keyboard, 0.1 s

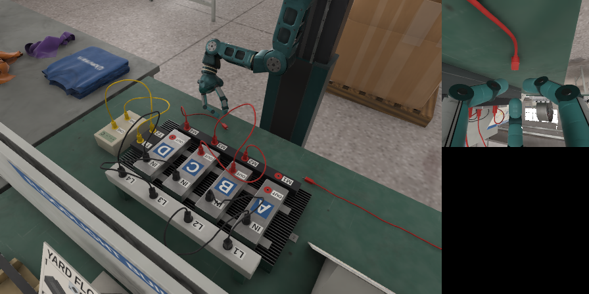R 23 706 828, 40 64 -66, 91 -37 19, 24, tips 0 -20 152, 18 10 152, -17 10 152. Base. Camera 769, 2 74 67, 100 -3 0

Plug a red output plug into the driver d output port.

> d1 f5 s1 e1
